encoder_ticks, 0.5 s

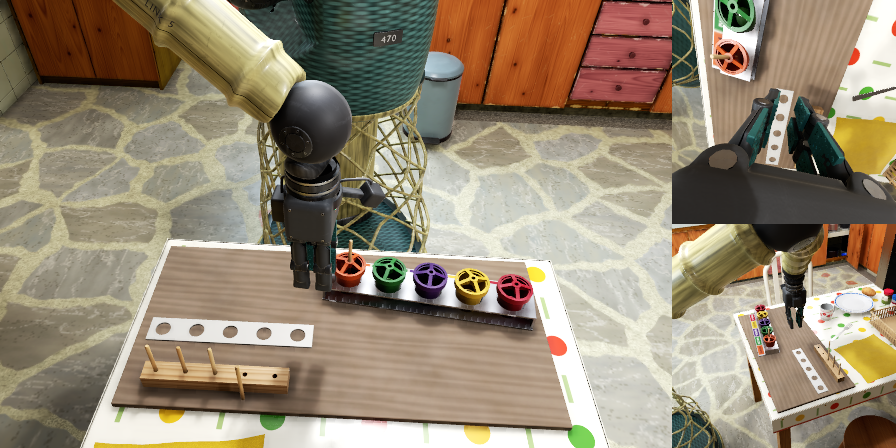R joints 141 45 26 120 -68 -55 -12, 632 -294 861, 1 1 -100, 87 -49 0, 22. Torso joints 532. Camera 1096 -446 1401, -68 26 -68, 35 94 2
3647,2555,2341,3411,1276,1422,1913,22,532

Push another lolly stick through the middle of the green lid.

3607,2600,2322,3285,1283,1396,1771,22,531
